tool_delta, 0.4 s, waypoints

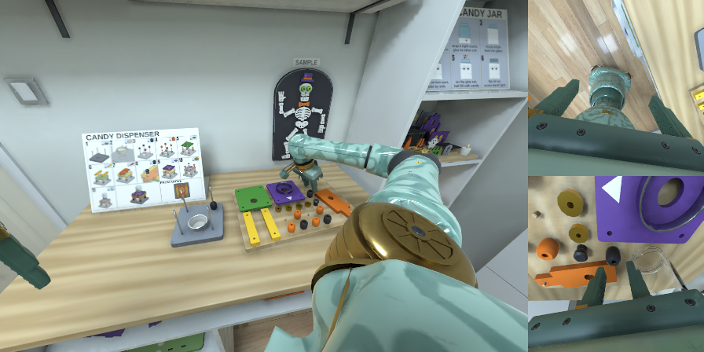R 187 407 580, 34 91 23, -56 0 83, 33. L -280 194 54, 0 100 0, 51 0 86, 110. Base. Head -60 32. Camera 479, 0 53 85, 100 0 0

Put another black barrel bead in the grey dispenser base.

R513498530499499500500 L500500500 B500500500
